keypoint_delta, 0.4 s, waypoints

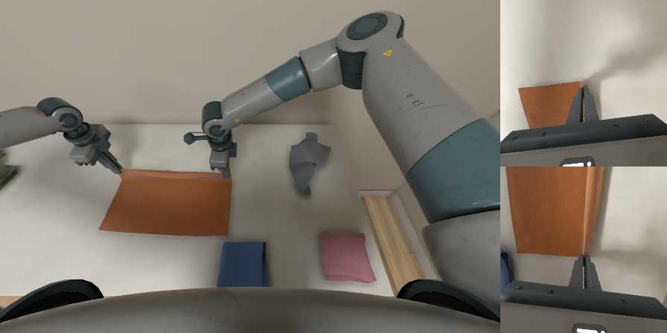R -85 595 383, -1 100 3, 8 -3 100, 4. L -484 596 401, 0 100 3, 0 -3 100, 4. Base. Head 0 55. Camera 1488, 0 82 57, 100 0 0

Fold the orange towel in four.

R497469454504500498502501489 L499469453501500490501499499 B501500500 E500500
